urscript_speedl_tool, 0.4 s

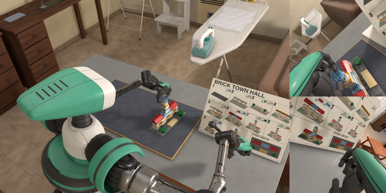R 334 1046 807, 0 100 1, 88 0 48, 19, tips 17 23 106, 17 70 108, 6 43 74, -10 40 66, -21 39 60. L 28 984 1142, 0 100 -1, -66 0 -75, 16, tips 17 -25 107, 17 -67 108, 6 -45 63, -10 -42 56, -22 -42 51. Base. Camera 1148, -5 64 77, 100 8 0

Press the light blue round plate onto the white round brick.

speedl(in_tool([0.000, 0.000, 0.000, 0.00, 0.00, 0.00]), a=5) # right
rq_move(205) # right
set_thumb([0.000, 0.000, 0.000]) # right
set_index([0.000, 0.000, 0.000]) # right
set_middle([0.000, 0.000, 0.000]) # right
set_ring([0.000, 0.000, 0.000]) # right
set_little([0.000, 0.000, 0.000]) # right
speedl(in_tool([0.002, -0.001, 0.004, 0.00, 0.00, 0.00]), a=5) # left
rq_move(253) # left
set_thumb([0.000, 0.000, 0.000]) # left
set_index([0.000, 0.000, 0.000]) # left
set_middle([0.000, 0.000, 0.000]) # left
set_ring([0.000, 0.000, 0.000]) # left
set_little([0.000, 0.000, 0.000]) # left
set_base([0.000, 0.000, 0.000])
